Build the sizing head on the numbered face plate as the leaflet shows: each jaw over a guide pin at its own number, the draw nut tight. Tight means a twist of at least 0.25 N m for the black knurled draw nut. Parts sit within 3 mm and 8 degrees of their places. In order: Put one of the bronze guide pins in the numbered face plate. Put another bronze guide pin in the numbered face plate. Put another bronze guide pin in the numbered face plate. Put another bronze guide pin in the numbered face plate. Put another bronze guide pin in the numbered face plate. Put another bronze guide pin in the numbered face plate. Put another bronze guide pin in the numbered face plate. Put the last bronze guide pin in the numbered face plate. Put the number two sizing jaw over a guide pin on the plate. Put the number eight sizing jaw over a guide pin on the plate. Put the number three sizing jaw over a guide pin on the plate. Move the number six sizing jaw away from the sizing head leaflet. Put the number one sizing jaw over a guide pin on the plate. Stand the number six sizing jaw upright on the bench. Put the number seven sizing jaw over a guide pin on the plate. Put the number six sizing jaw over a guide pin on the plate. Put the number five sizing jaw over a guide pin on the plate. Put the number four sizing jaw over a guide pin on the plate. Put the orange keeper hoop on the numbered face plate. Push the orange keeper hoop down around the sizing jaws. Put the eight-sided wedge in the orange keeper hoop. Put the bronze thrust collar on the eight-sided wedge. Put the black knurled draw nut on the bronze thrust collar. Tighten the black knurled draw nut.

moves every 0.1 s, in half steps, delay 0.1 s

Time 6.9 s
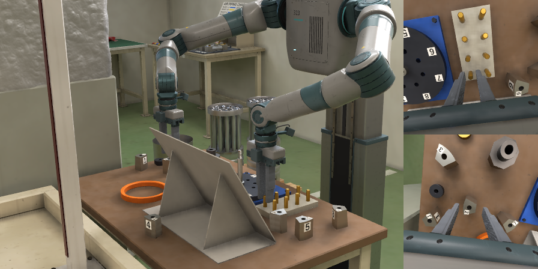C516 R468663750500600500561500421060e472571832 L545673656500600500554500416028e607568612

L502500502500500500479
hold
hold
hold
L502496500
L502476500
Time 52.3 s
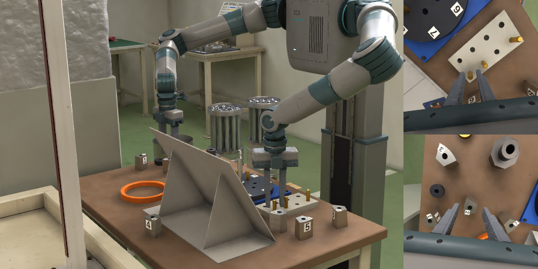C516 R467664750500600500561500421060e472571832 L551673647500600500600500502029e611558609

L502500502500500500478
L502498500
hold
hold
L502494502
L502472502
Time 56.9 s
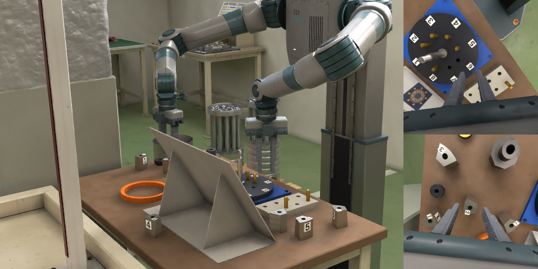C516 R467664750500600500561500421060e472571832 L551658678500600500600500502029e594556614

L550516377e614480454
L548528383e604490464
L541532400e585498475
L532530420e559498485
L519520451e536504492
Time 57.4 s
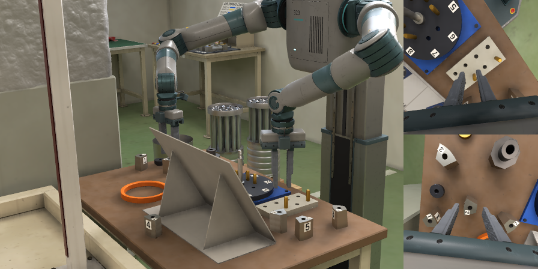C516 R467664750500600500561500421060e472571832 L559663656500600500600500502029e615553607

Le514502497
L504502494
hold
hold
hold
L502516502
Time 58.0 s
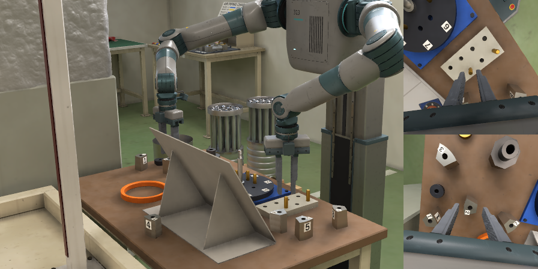C516 R467664750500600500561500421060e472571832 L561665653500600500600500502029e617553607

L502532502
L502544502
L502544502
L500532502
hold
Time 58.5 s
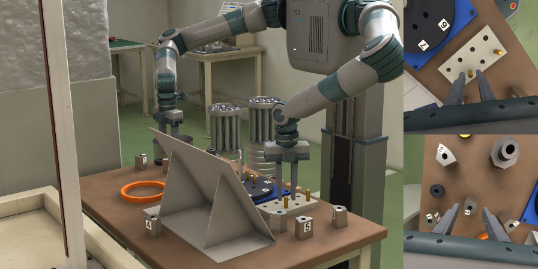C516 R467664750500600500561500421060e472571832 L561672653501600500600499502029e615558608

hold
L502500502500500502478
hold
hold
L502498500
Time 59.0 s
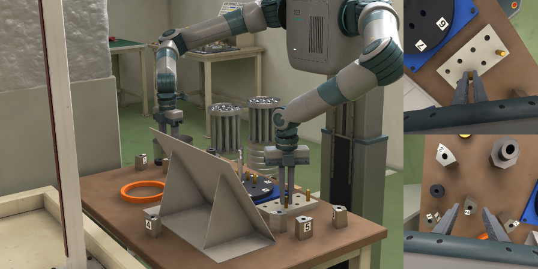C516 R467664750500600500561500421060e472571832 L560673653500600500600500502011e616559608

L502494500
L502476500
L500452504500500500504e500472496
L491434513e490460497
L479424527
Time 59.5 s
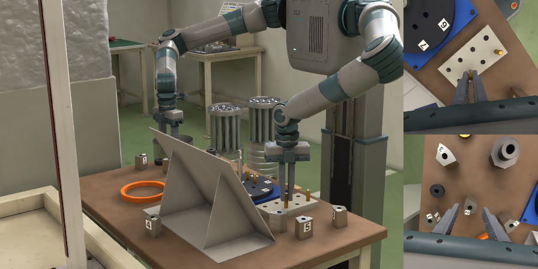C516 R467664750500600500561500421060e472572832 L560667653500600500600500502011e616555607

L462422546
L447424565
L436438575
L430460582e394488536
L428490586
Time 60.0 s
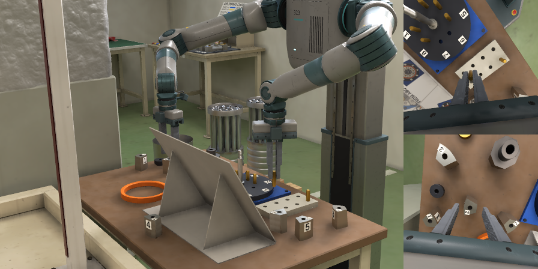C516 R467664750500600500561500421060e472572832 L548654667500600500600500502011e603550610

L426518586
L428542586
L430554582
L442554571
L455544554
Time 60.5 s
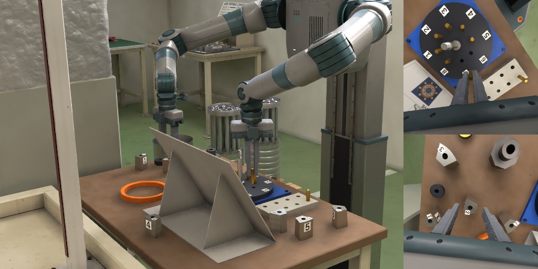C516 R467664750500600500561500421060e472572832 L535661682501600500600499502011e582558621

L474528533
hold
L498504506
hold
hold
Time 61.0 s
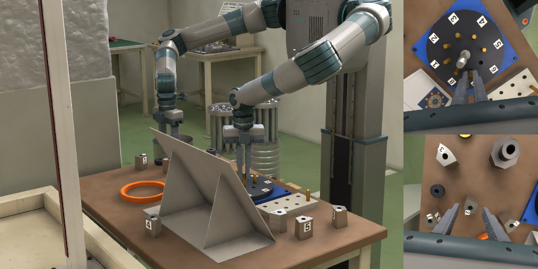C516 R467664750500600500561500421060e472572832 L531665686500600500600500502011e577561625

L502498500
L502502500
L502508500
L502516500
L502522500e492510508
L502524500
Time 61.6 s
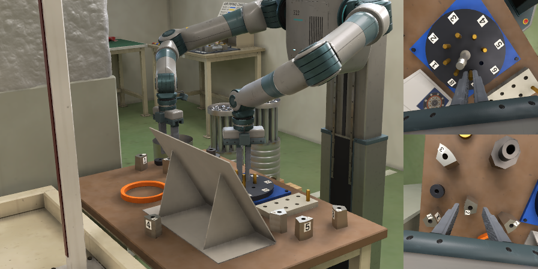C516 R467664750500600500561500421060e472572832 L531668686500600500600500502011e577563625

L502526500
L502522500
hold
L502504500500500500515
L502500500
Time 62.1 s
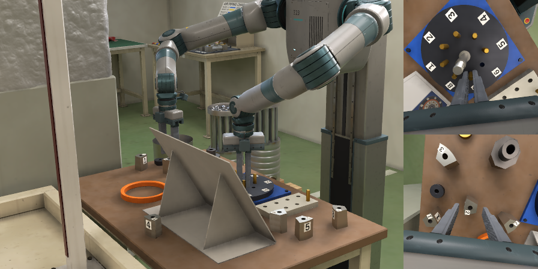C516 R467664750500600500561500421060e472571832 L531672686500600500600500502018e577565626

hold
hold
L502486500
L502462500
L510444495
L526440491
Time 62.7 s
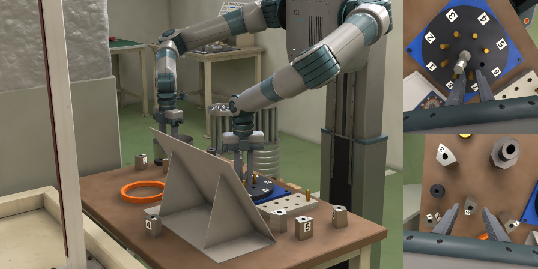C516 R467664750500600500561500421060e472571832 L531669686500600500600500502026e577562625

L551448481
L578454468
L604466456500500500503
L620476450e599478445
L627488447e609482446
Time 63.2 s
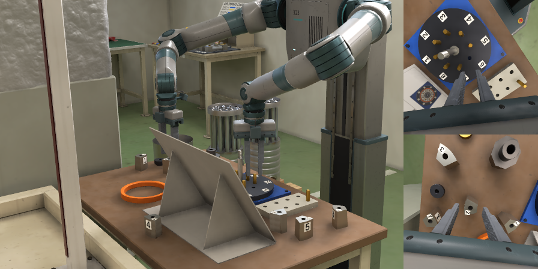C516 R467664750500600500561500421060e472571832 L546659679499600500600501502029e591556616

L629498447
L627510447
L623522449
L612530454
L592532463
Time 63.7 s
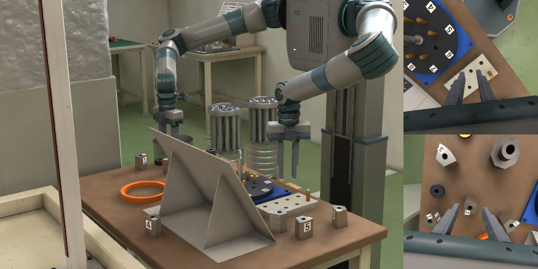C516 R467664750500600500561500421060e472572832 L571661669499600500600501502029e616556607

L567526474
L537516486
hold
hold
hold
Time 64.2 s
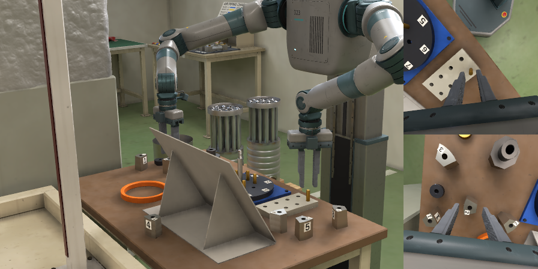C516 R467664750500600500561500421060e472572832 L579665665500600500600500502029e625558606

L502498502
L502500502
L502516502
L502532502
L502544502
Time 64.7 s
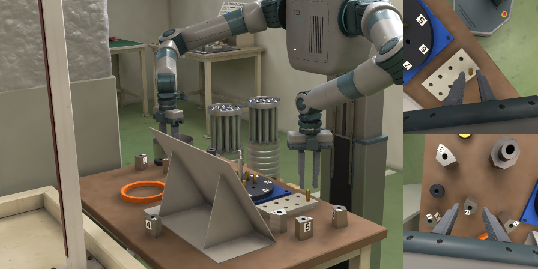C516 R467664750500600500561500421060e472572832 L579668665500600500600500502029e625559606

L502544502
L500530500
hold
hold
L502500502500500500478
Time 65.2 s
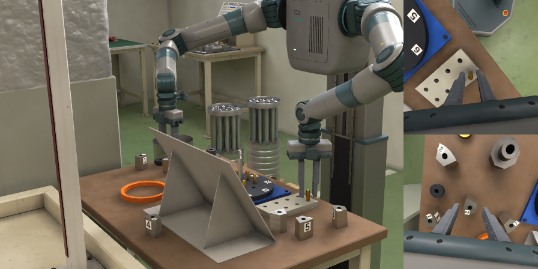C516 R467664750500600500561500421060e472572832 L579673665500600500600500502029e624563607

hold
hold
hold
L502496502
L502476502
L500452504500500500504
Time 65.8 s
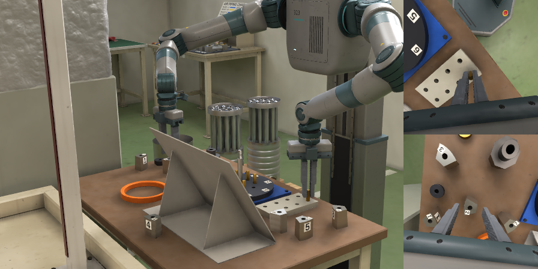C516 R467664750500600500561500421060e472572832 L579671665500600500600500502011e624562607

L487432511
L471424522
L446422537
L427424550e401466517
L411440561e381476526
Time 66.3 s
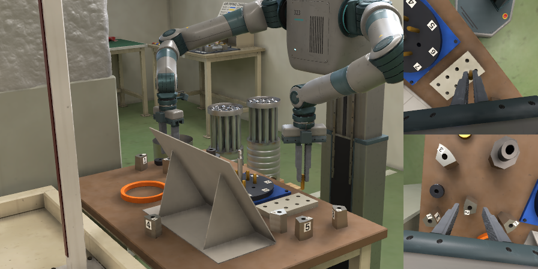C516 R467664750500600500561500421060e472572832 L570656671500600500600500502011e617556607

L403460567e372484535
L400490569e372506545
L400516569500500502500e379524552
L401542567e385538560
L407556565
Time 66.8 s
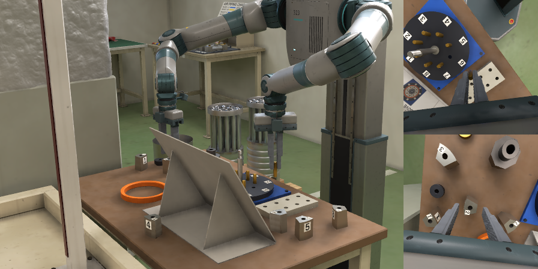C516 R467664750500600500561500421060e472571832 L552656683501600500600499502011e591557616

L421554554
L438546543
L463528526
L483514513
L496504504
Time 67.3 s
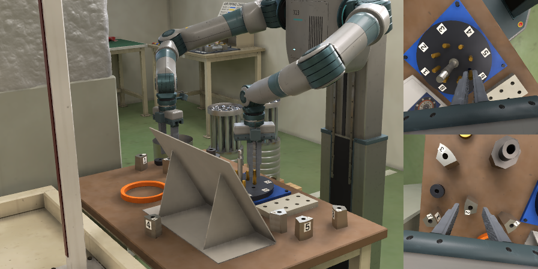C516 R467664751500600500561500421060e472571832 L539665691500600500600500502011e579564624

hold
hold
hold
R502518500 L502504498
R502536500 L502512498
R502552500 L502520498
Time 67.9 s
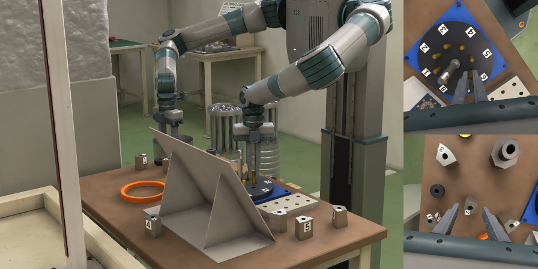C516 R467666750500600500561500421060e473573832 L539666691500600500600500502011e579565625

R502552500 L502524500
R502536500 L504526500
R502518500 L504526500
L502518500
hold
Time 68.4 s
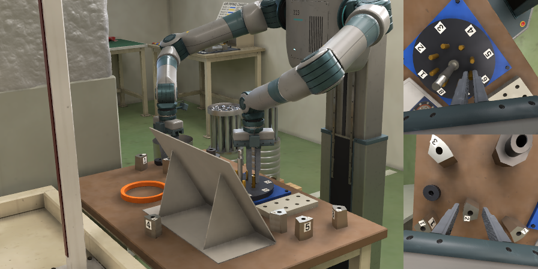C516 R467674750500600500561500421060e474576830 L539671691500600500600500502011e579568625

hold
R502498500500500500460
R502498500500500500460
R502498500500500500460
R502498500500500502490
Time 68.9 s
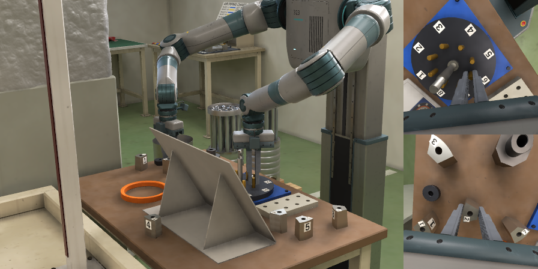C516 R467674750500600500561500421038e474576830 L539671691500600500600500502011e579568626

R502498500500500500490 L502502500500500500515
R502498500500500500490
hold
hold
R502494500
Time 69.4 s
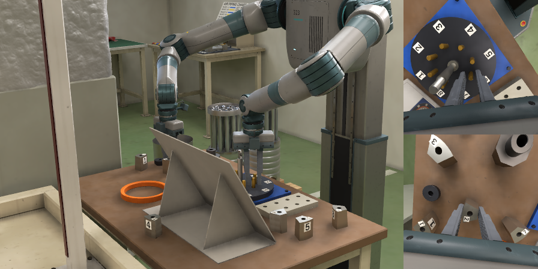C516 R467674750500600500561500421038e474576830 L539672691500600500600500502026e579569626

R508476496
R515452489500498500500 L502494500
R532426470500494500500 L504474500
R554410455500492500500 L506452500
R573408438500488500500 L513442489
R584414429500486500500 L525444475
